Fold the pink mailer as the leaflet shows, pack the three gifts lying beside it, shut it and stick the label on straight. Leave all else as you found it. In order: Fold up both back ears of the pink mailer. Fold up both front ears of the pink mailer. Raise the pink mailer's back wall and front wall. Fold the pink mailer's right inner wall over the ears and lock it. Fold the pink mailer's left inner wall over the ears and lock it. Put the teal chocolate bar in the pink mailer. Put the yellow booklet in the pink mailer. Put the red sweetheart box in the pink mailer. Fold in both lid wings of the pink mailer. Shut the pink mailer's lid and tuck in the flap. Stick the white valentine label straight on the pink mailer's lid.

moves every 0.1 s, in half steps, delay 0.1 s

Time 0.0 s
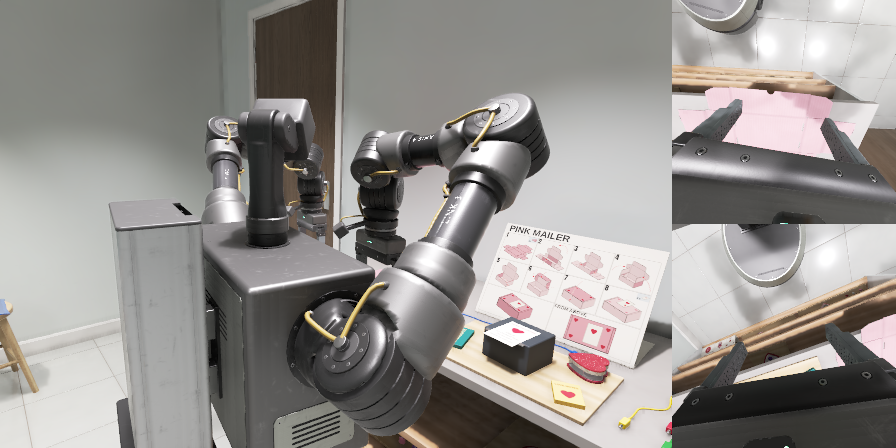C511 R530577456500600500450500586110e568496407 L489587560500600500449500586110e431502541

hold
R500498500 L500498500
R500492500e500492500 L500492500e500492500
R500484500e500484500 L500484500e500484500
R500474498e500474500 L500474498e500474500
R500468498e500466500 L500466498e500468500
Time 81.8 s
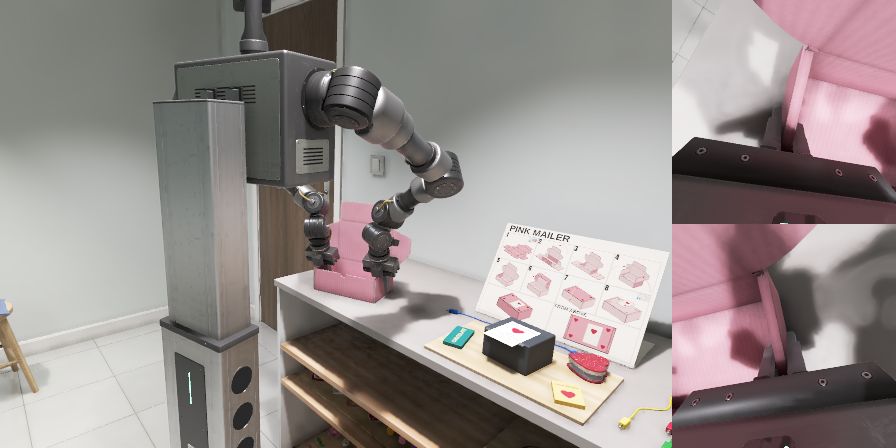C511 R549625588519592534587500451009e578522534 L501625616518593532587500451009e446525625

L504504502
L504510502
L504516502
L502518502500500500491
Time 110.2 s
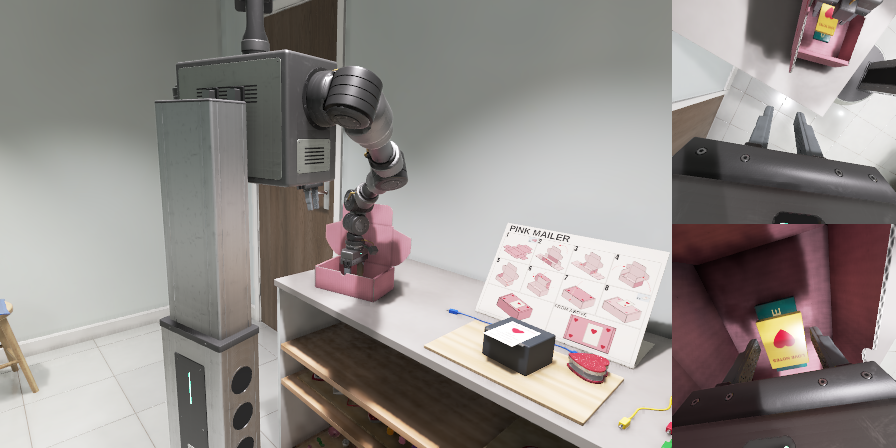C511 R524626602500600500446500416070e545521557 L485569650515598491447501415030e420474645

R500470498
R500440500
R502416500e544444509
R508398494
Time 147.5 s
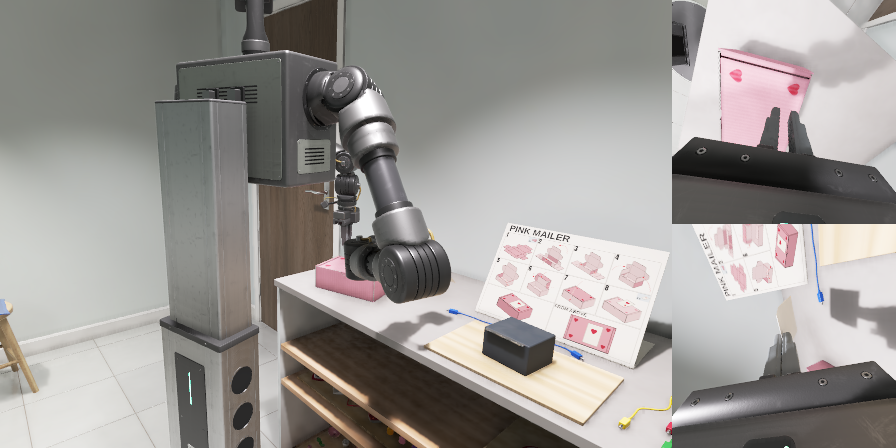C511 R570584531566538565473593473000e542553425 L517595619501600502553498585013e465494626

R431502596498490502500
R431502596498490500500
R431502596498490500500e445542586
R433504594498490502500e451536588
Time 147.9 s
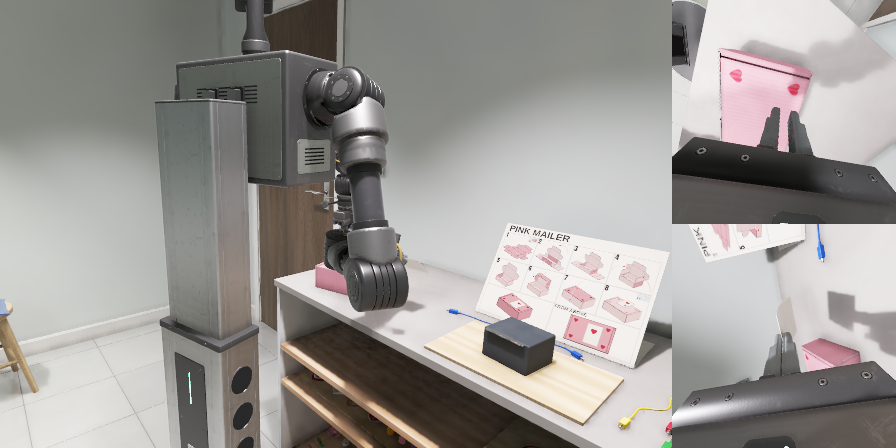C511 R556585551562539568475592470000e527565441 L517595619501600502553498585013e465494626

R431508594498490502500e453528586
R431512596500490502500
R431514596500490502500
R433516594498490502500
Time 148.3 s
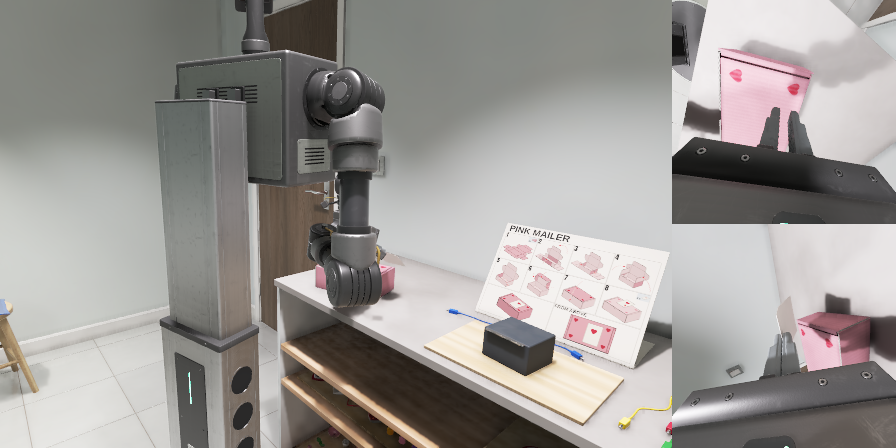C511 R541587572556540572476592468000e515572463 L517595619501600502553498585013e465494626

R433516592498490502500
R437514588498490502500
R444514578498492502500
R460510555
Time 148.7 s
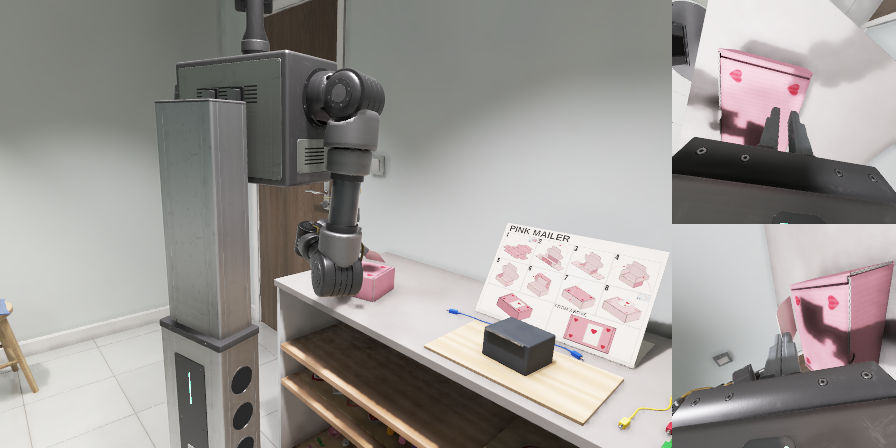C511 R528590590551542575477591465000e507572479 L517595619501600502553498585013e465494626

R473506535500496502500
hold
R496500504
hold
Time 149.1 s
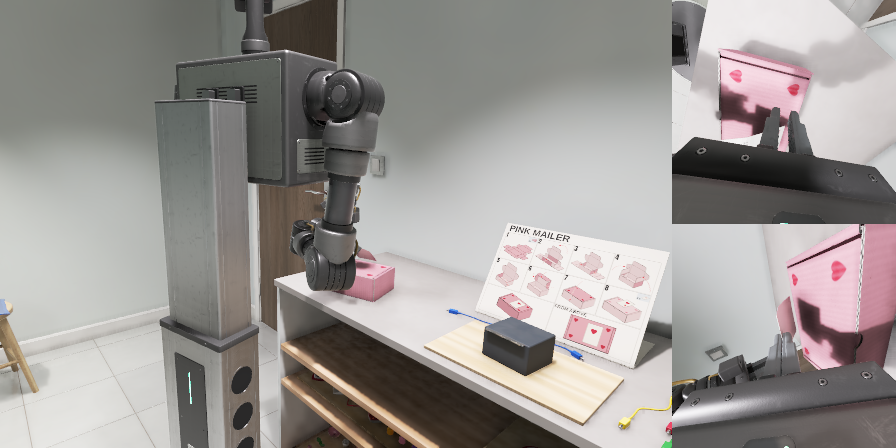C511 R525591595550542576477591464000e505572483 L517595619501600502553498585013e465494626

R500500500
hold
R500504498
R498514498
R498526496
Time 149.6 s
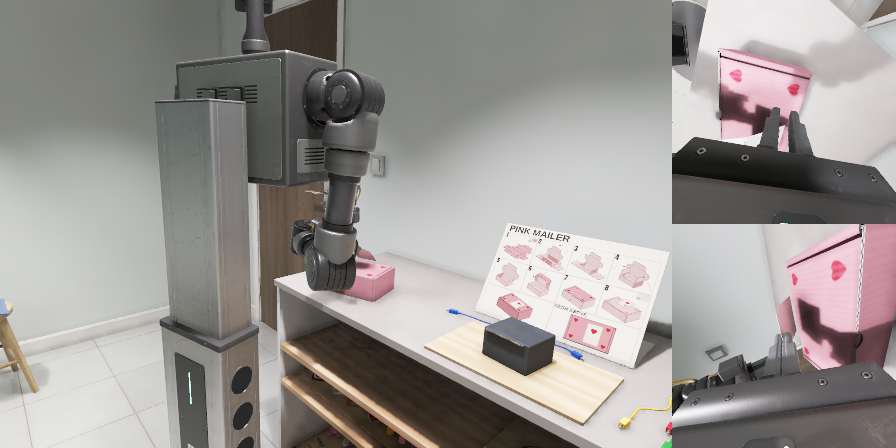C511 R525591595549542576477591464000e505572483 L517595619501600502553498585013e465494626

R496540494
R494544492
R494542492
R494534492 L504502498
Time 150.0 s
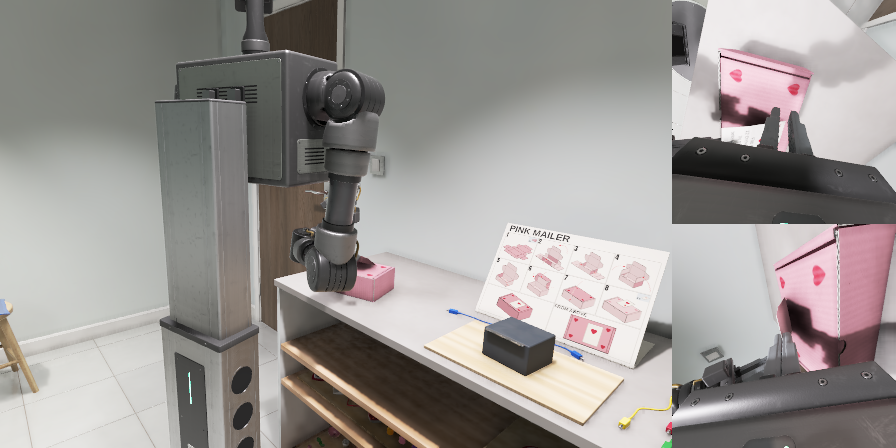C511 R524598594549542576477591465000e505572481 L517595619501600502553498585013e465494626

R496528492 L512508492
R496522494 L529518479500502500500
R498518496 L547528466
R500512496 L561538456e562530436
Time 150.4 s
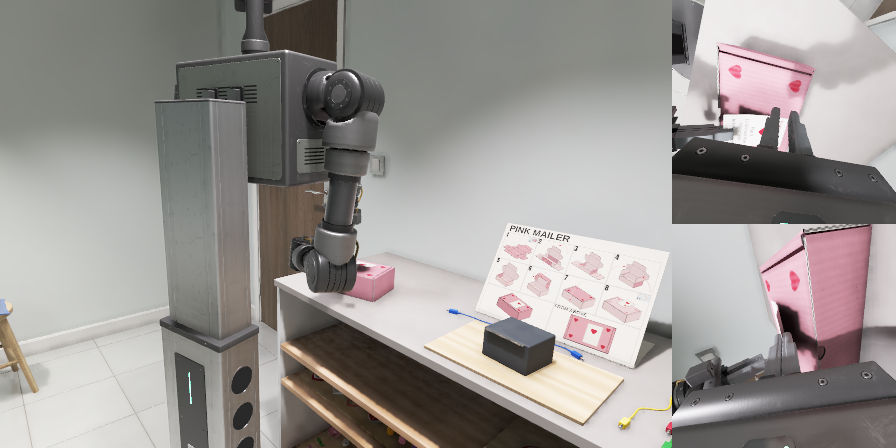C511 R523604593549542576477591465000e505572480 L519597618502600502553498585013e467495624

R500506498 L563546454
L553546462
L533540477
L514532492
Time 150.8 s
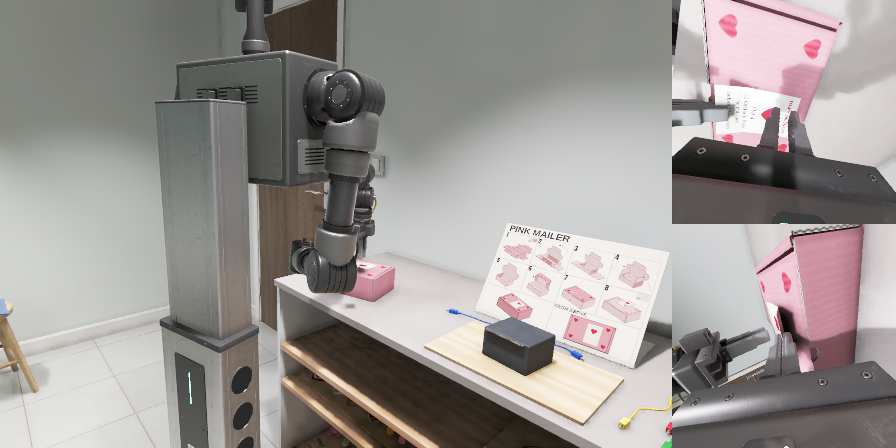C511 R523606592549542576477591464000e505572480 L531605609501600501554498584013e479502610

L504522498
R500500500500500500512 L500514500
hold
hold
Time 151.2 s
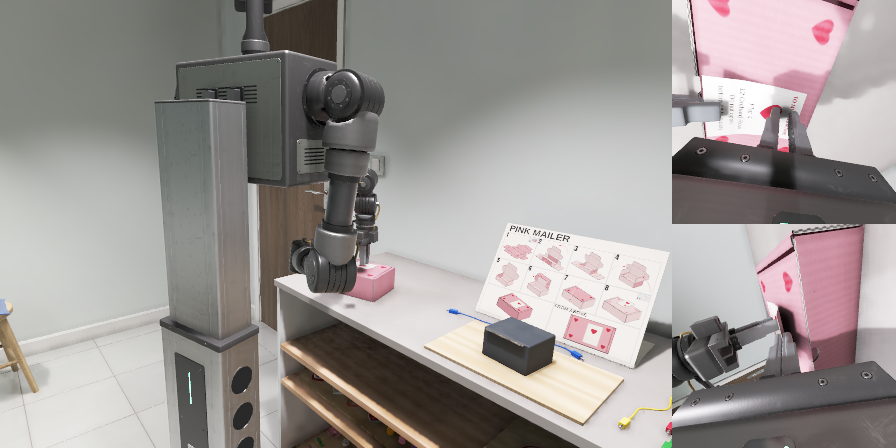C511 R523606592549542576477591465000e505572480 L533609608501600502554498584013e481506605

hold
hold
L500506500500502500500
R498500496
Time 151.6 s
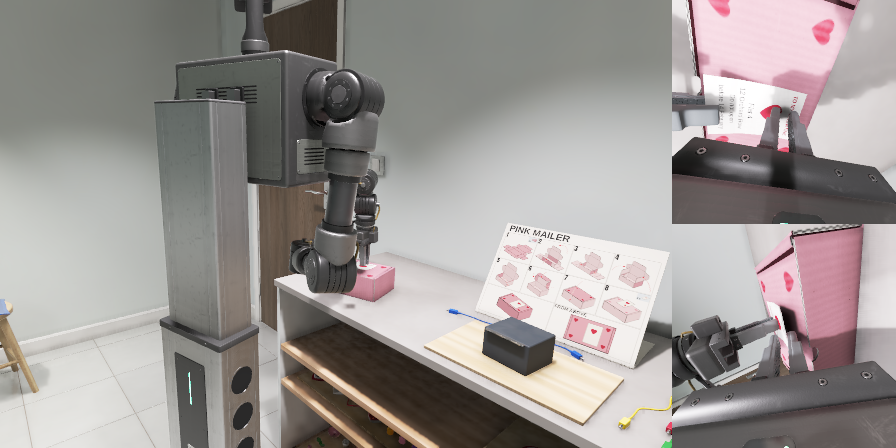C511 R523606592549542576477591465012e505572480 L533610608501600502554498584013e481506605

R492498486
R485498476e495500482 L500506500500500500500
R479496471e493498476
R475486459e487498466
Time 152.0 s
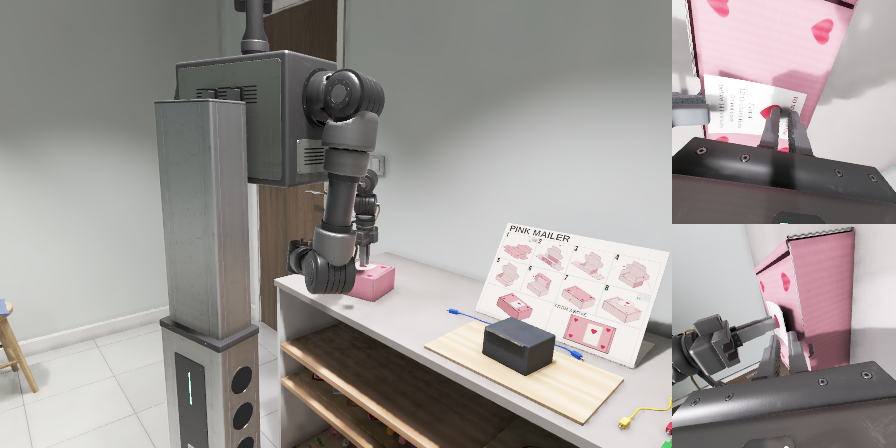C511 R521605589549542576477591464012e505572478 L533610608501600502554497584013e481506605

R468472445
R488460434500500500517
R522454427
R554456428500502500530
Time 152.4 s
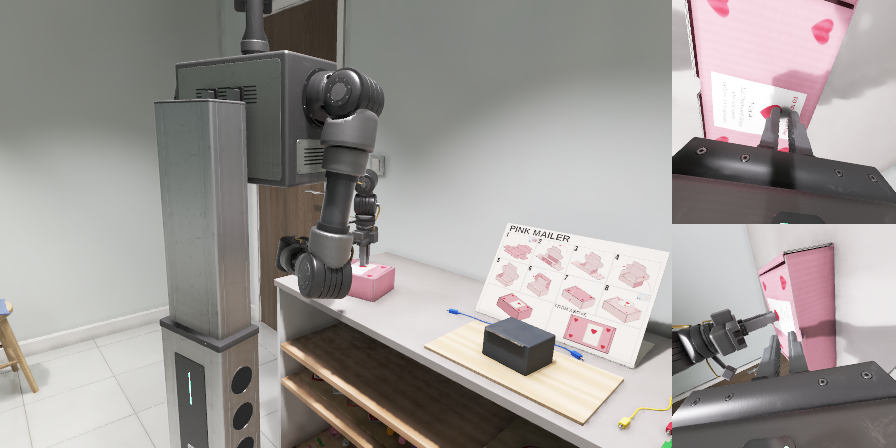C511 R516599577549542576477591464022e504571465 L533610608502600502554497584013e481507605

R570460434
R562468448500500498507
R545478467
R525488483
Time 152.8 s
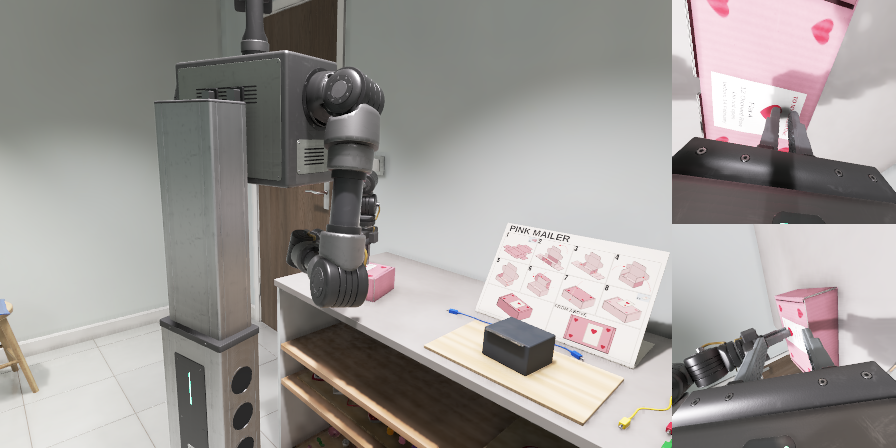C511 R527592565549543576477591464050e511570455 L533610608501600502554497584013e481506605

R512496494
hold
hold
hold
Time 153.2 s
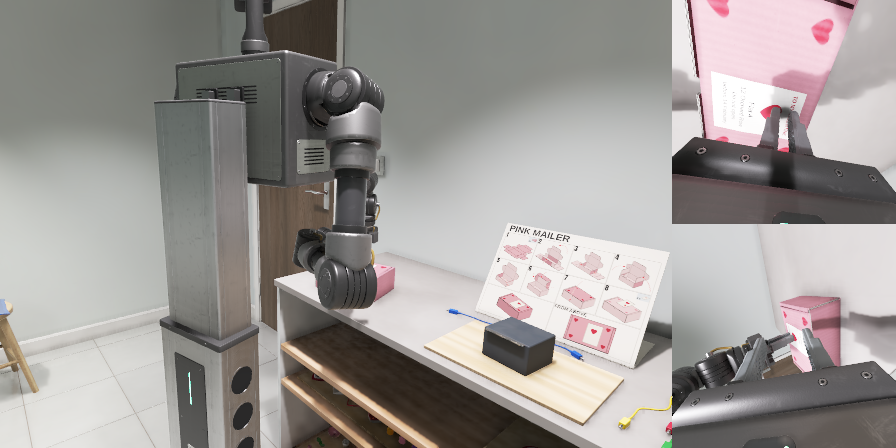C511 R530591563550542576478591464050e514569452 L533610608501600502554497584013e481506605

hold
hold
R502500502
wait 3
L500496500
L498486498
L489480484
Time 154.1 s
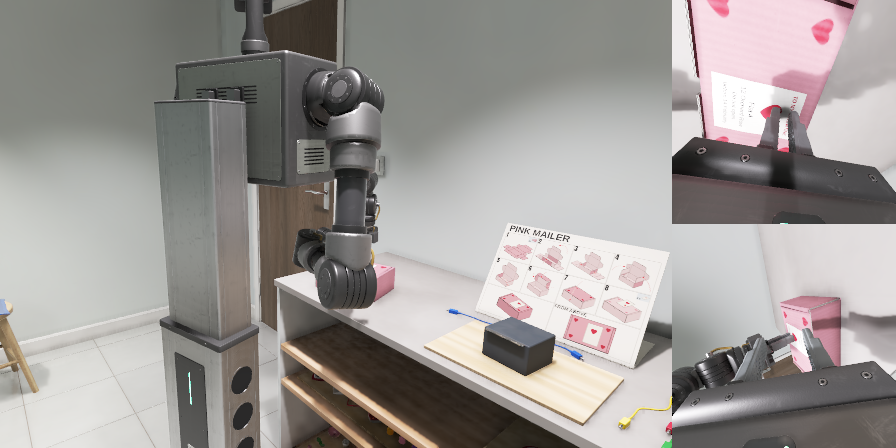C511 R531591563550542576478591464050e514570452 L533609608501600502554498584013e481506606

R500500500 L479482471
L473488459
L471498457
L479512469
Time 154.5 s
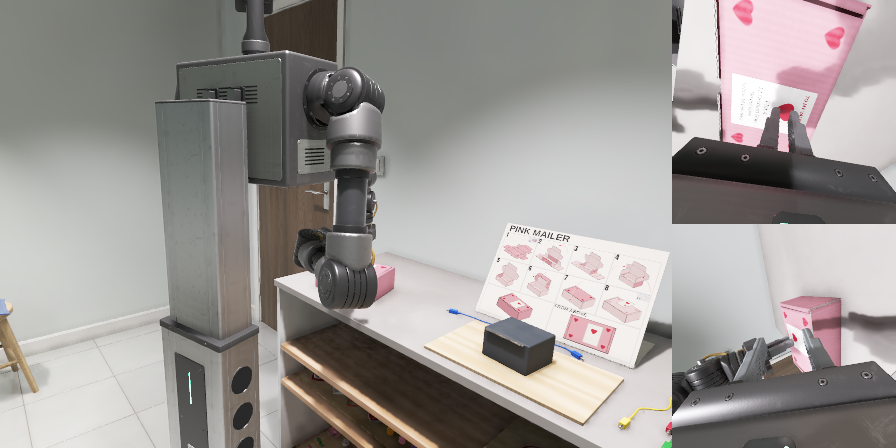C511 R531591563550542576478591464050e514570452 L530606603502600502554497584013e478504610

L489522480
L496522492
L498516498
L498510500
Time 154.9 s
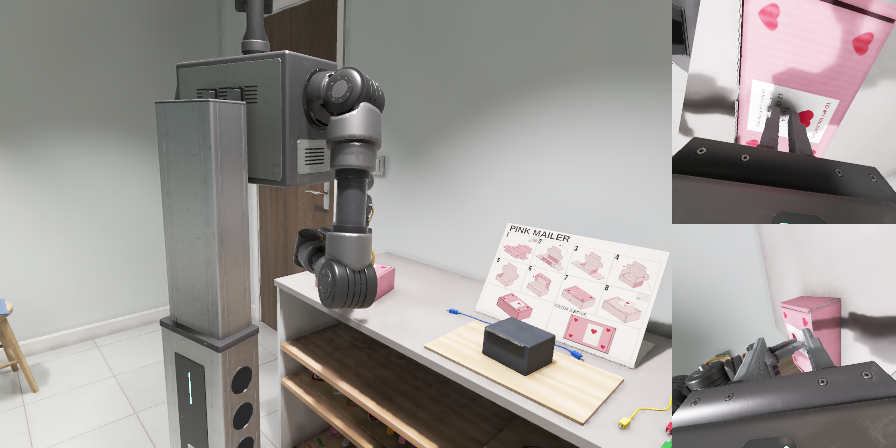C511 R531591563550542576478591464050e514570452 L527610598501600502554498584013e477507610

L500504500
L500494500
L498484496e498482508
L487480484e498480512
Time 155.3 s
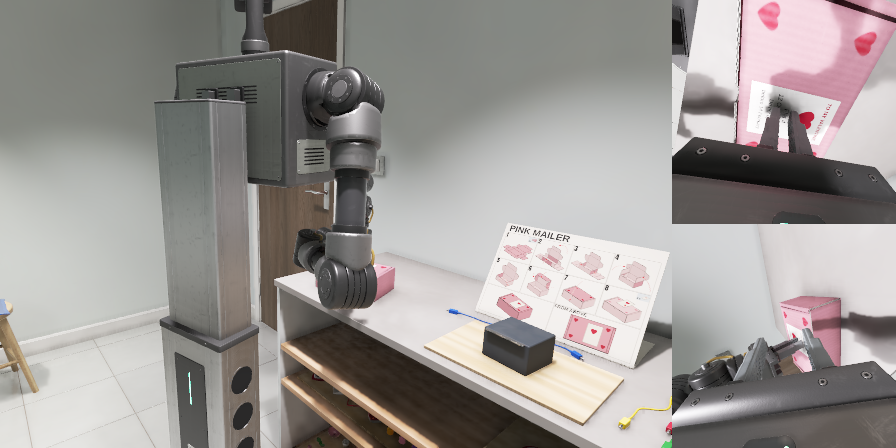C511 R531591563550542576478591464050e514570452 L527610598501600502554497584013e477507610

L479484469
L479502469
L485516478
L494522490
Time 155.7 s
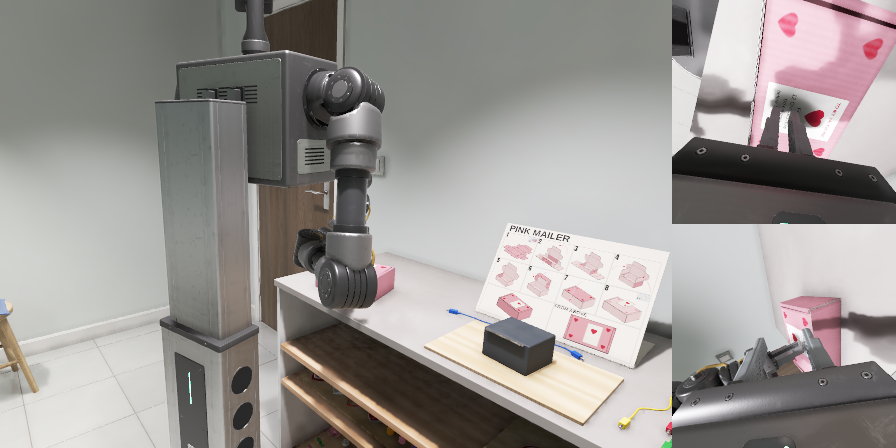C511 R531591563550542576478591464050e514569452 L523608593501600502554497584013e476505612

L498518498
L500512500
L500504500
L500494500
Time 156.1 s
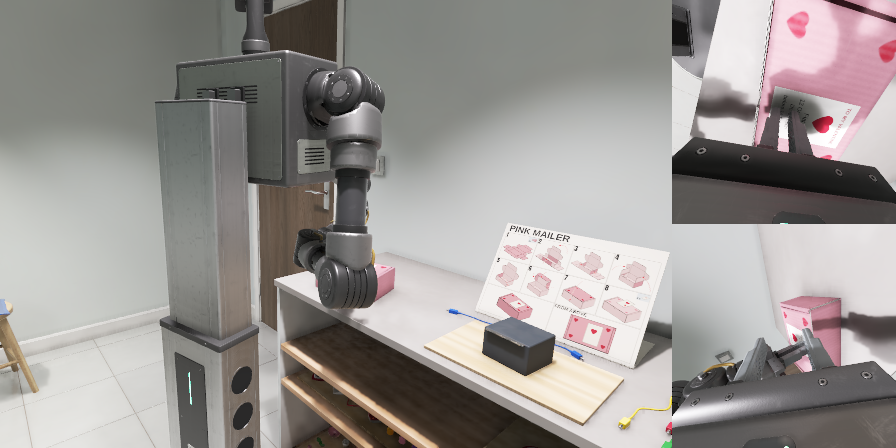C511 R531591563550542576478591464050e514569452 L523610593502600502554497584013e476507611

L498478500
L490450506
L478430515500500500514
L453432532
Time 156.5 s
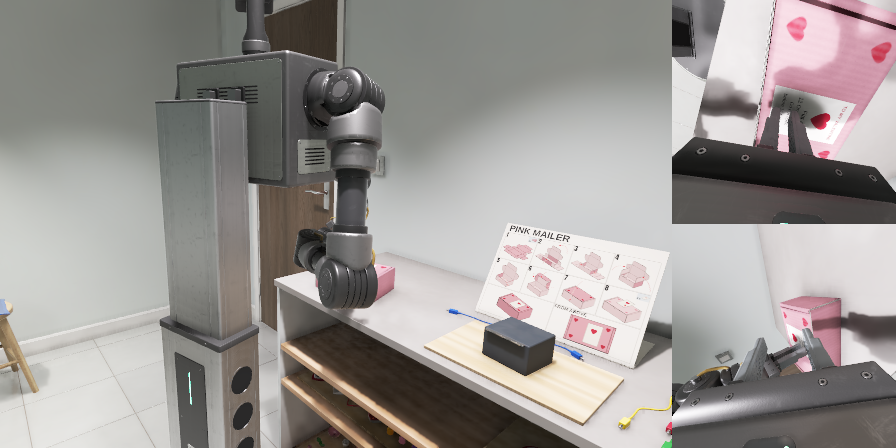C511 R531591563550542576477591464050e514569452 L522606593501600502554498584013e475504614

L429444546500500500525e440452568
L414454555e424454572
L412456555498500500514e420458567
L418460553
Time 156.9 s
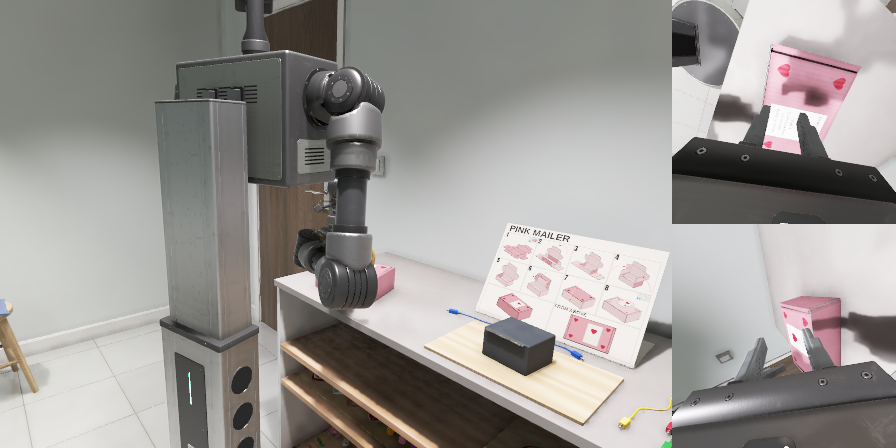C511 R531591563550542576478591464050e514569452 L510594601502600502554497584038e464494626

L429464546
L449474534
L467482521
L484492511
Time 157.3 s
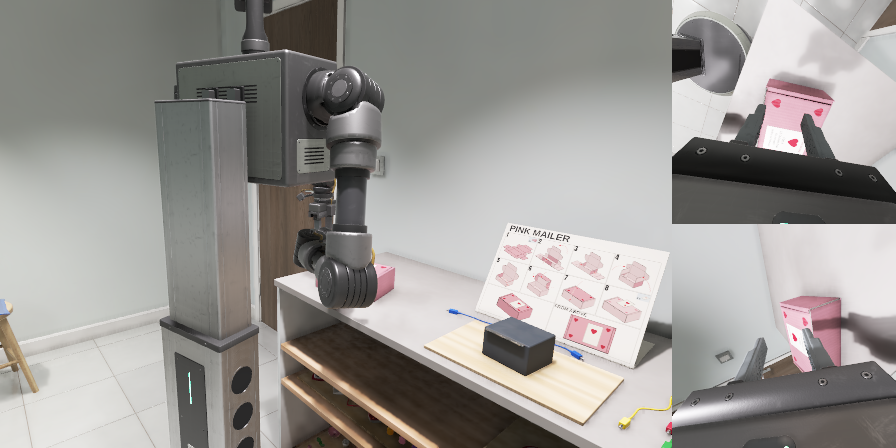C511 R531591563550542576478591464050e514569452 L495586611502600502554497584050e448487637

hold
hold
L500500498
hold
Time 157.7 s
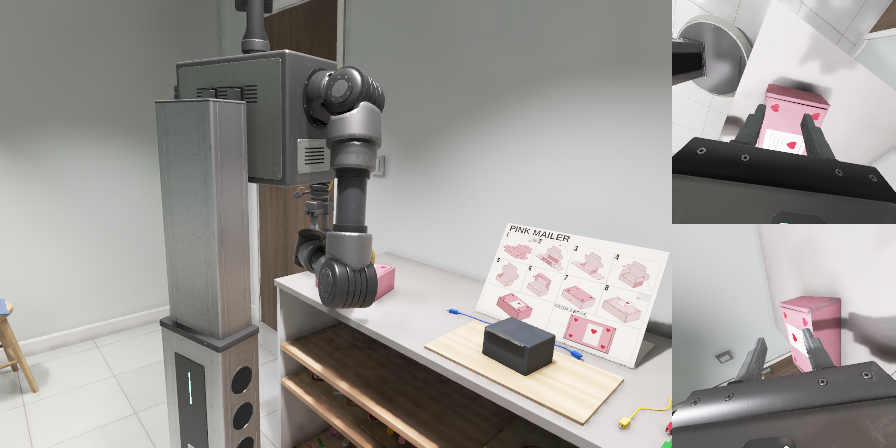C511 R531591563550542576478591464050e514569452 L494585612502600502554498584050e447487637

hold
hold
hold
hold
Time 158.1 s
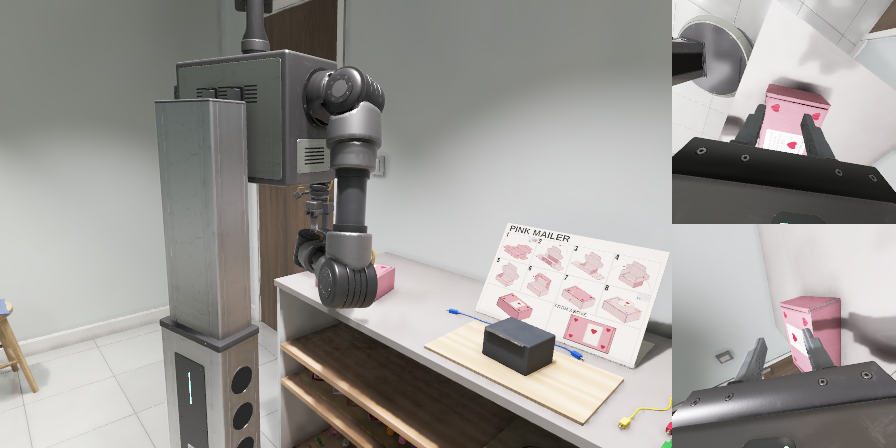C511 R531591563550542576478591464050e514569452 L493585611502600502554498584050e447487637

hold
hold
hold
hold
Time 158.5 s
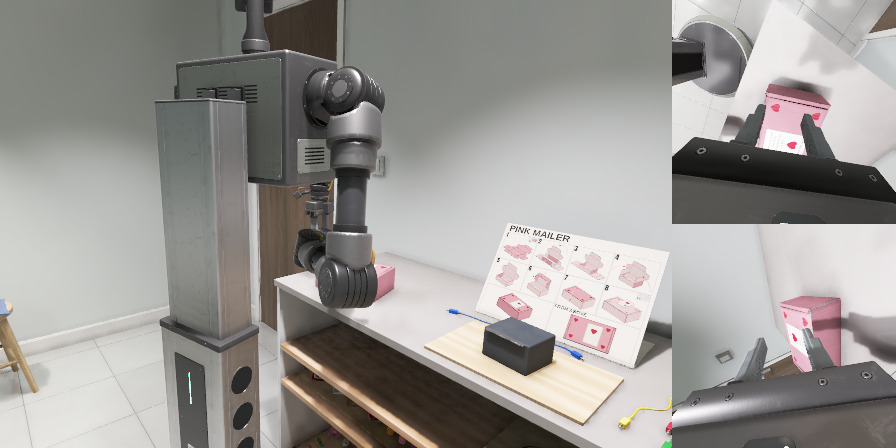C511 R531591563550542576478591464050e514569452 L494585611502600502554498584050e447487637

done
